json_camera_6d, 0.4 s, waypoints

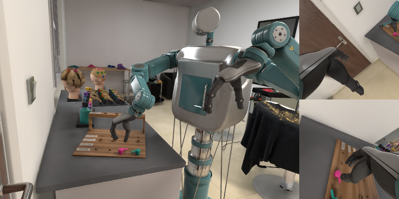R -133 178 894, -6 97 24, -91 -15 39, 34, tips 15 22 124, 24 71 125, 7 71 125. L 211 20 550, -6 97 24, 93 -4 36, 96, tips 15 12 123, 21 -106 124, 4 -106 125. Base. Camera 476, 6 -97 -24
{"right": {"position": [-0.133, 0.178, 0.894], "rotation": [-0.417, 0.195, -0.888, -0.907, -0.151, 0.393], "gripper": 0.034, "thumb": [0.015, 0.022, 0.124], "index": [0.024, 0.071, 0.125], "middle": [0.007, 0.071, 0.125]}, "left": {"position": [0.211, 0.020, 0.550], "rotation": [-0.361, -0.241, 0.901, 0.931, -0.035, 0.363], "gripper": 0.096, "thumb": [0.015, 0.012, 0.123], "index": [0.021, -0.106, 0.124], "middle": [0.004, -0.106, 0.125]}, "base": [0.000, 0.000, 0.000]}

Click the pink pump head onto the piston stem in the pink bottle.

{"right": {"position": [-0.132, 0.215, 0.898], "rotation": [-0.409, 0.191, -0.892, -0.911, -0.143, 0.387], "gripper": 0.034, "thumb": [0.015, 0.022, 0.124], "index": [0.024, 0.071, 0.125], "middle": [0.007, 0.071, 0.125]}, "left": {"position": [0.211, 0.019, 0.550], "rotation": [-0.361, -0.242, 0.901, 0.931, -0.035, 0.363], "gripper": 0.096, "thumb": [0.015, 0.012, 0.123], "index": [0.021, -0.106, 0.124], "middle": [0.004, -0.106, 0.125]}, "base": [0.000, 0.000, 0.000]}
